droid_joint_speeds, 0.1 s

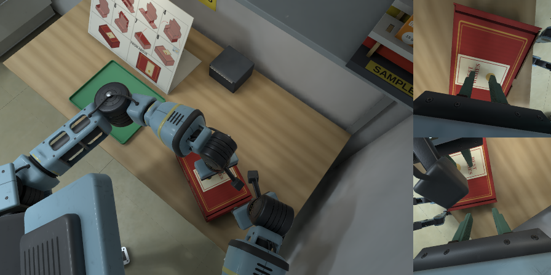R joints 139 -1 -103 47 123 -82 -51, 621 40 131, -2 26 -96, 99 12 1, 44. L joints 126 31 -83 84 92 -100 -30, 579 171 86, 1 1 -100, -99 -10 -2, 32. Torso joints 344. Base. Camera 450 -45 1003, 15 34 -93, 94 -34 3

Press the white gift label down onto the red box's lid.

[0.01, 0.01, 0.00, 0.03, 0.00, 0.01, 0.02, 0.60, 0.00, 0.00, 0.00, 0.01, 0.00, 0.00, 0.00, 0.83, 0.000, 0.000, 0.000, 0.00]
